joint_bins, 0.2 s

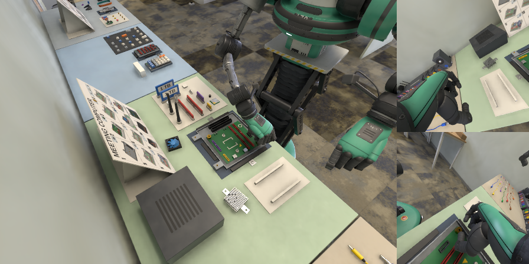R joints 32 10 -52 85 60 -75 -53, 368 95 38, -1 1 -100, -19 98 1, 14, tips 17 26 106, 17 68 108, 7 44 74, -10 40 66, -21 40 60. L joints -6 57 12 129 49 -79 26, 414 329 214, 1 0 -100, -100 2 -1, 24, tips 17 -20 107, 16 -74 108, 6 -44 74, -10 -40 66, -21 -39 59. Torso joints 382. Base. Camera 846 295 703, -39 -47 -79, -72 69 -5

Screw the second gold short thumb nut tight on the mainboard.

127 127 127 124 128 131 125 39 128 128 128 128 128 128 128 128 128 128 128 128 128 128 128 128 128 128 128 128 128 128 65 128 128 128 128 128 128 128 128 128 128 128 128 128 128 128 128 128 128 128
